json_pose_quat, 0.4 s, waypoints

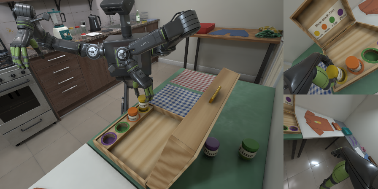R 341 -403 296, 0 0 -100, 100 0 0, 96, tips 15 -12 123, 21 106 124, 4 106 125, -13 107 122, -28 104 102. L 395 96 98, 0 -1 -100, -60 -80 1, 39, tips 15 -19 124, 24 -72 125, 6 -73 125, -10 -42 56, -22 -41 51. Base. Camera 964 151 505, -82 -9 -56, -5 100 -8
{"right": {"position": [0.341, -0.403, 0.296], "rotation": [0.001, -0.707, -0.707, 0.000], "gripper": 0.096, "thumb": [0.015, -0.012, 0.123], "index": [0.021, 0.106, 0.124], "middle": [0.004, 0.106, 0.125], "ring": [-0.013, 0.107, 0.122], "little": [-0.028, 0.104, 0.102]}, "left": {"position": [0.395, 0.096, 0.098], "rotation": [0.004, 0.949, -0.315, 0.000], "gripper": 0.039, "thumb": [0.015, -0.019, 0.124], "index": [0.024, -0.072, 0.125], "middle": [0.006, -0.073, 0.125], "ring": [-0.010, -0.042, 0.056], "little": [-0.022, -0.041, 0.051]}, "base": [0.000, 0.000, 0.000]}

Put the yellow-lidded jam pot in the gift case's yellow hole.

{"left": {"position": [0.396, 0.096, 0.078], "gripper": 0.024, "thumb": [0.017, -0.048, 0.116], "index": [0.022, -0.058, 0.121], "middle": [0.006, -0.058, 0.120], "ring": [-0.010, -0.042, 0.057], "little": [-0.021, -0.041, 0.052]}}
